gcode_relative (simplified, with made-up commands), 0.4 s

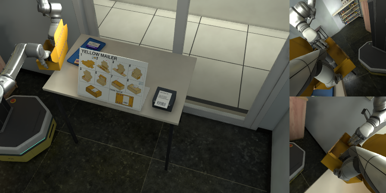R 471 14 894, 1 -10 -99, -6 99 -10, 4, tips 18 48 132, 26 68 134, 7 67 132, -11 66 130. L 472 231 893, 0 6 -100, 10 99 6, 3, tips 17 -42 133, 20 -62 135, 6 -61 135, -10 -59 130. Base. Camera 1157 -1124 2090, -4 61 -79, 100 5 -1

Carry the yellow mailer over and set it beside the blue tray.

T1 G91 G1 X17.0 Y-57.1 Z-0.8 A0.9 B-0.5 C-1.3 S0.0
T1 M100 (ring) 0.0 -0.9 -0.6
T2 G91 G1 X9.2 Y-26.0 Z1.7 A0.3 B-0.3 C-0.4 S0.1
T2 M100 (index) 0.9 -0.7 0.6
